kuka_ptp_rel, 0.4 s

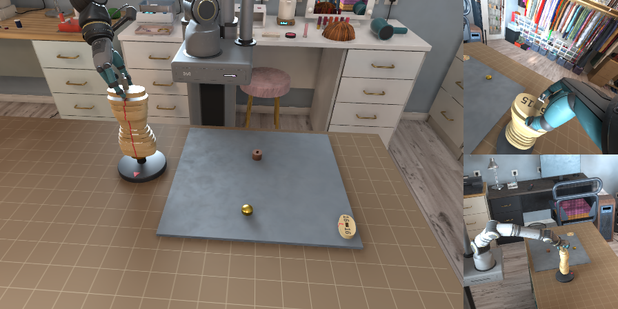R joints 60 42 53 85 1 38 -17, 583 -100 234, 0 39 -92, 100 1 0, 24, tips 13 14 105, 13 63 105, 5 38 53. Torso joints 516. Base. Camera 1208 183 549, -79 -5 -62, -7 100 1

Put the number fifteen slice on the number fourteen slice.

PTP_REL {A1 -0.02, A2 0.09, A3 -0.07, A4 0.02, A5 0.02, A6 -0.09, A7 -0.09}
GRIP(8.7)
